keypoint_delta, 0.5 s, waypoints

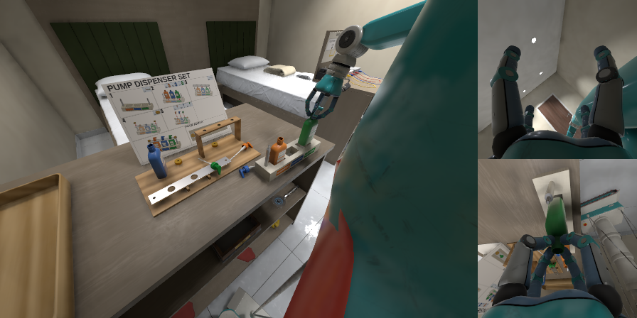R 267 256 530, -25 96 -10, -30 -18 -94, 15, tips 0 -14 122, 15 0 123, 0 15 123, -14 0 123. L -185 -280 -72, 81 -57 -12, -3 17 -98, 126, tips 0 73 123, 73 0 123, 0 -73 123, -73 0 123. Base. Head -52 41. Camera 1211, 0 66 75, 100 0 0

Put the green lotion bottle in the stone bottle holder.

R501513500495497487504502514t500508496i489499495m500487494r510499495 L500500500501500501500501501 B500500500 E501500
